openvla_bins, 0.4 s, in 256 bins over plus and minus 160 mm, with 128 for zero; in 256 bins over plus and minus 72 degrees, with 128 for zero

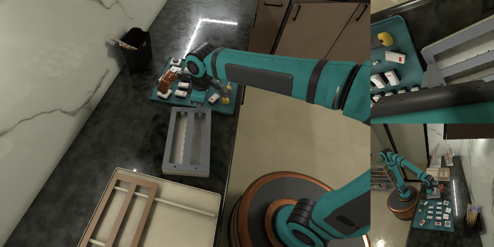R 59 -65 801, 3 57 82, -29 79 -54, 0. Base. Camera 692, -3 -57 -82

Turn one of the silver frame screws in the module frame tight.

128 133 135 129 145 152 1 128 128 128
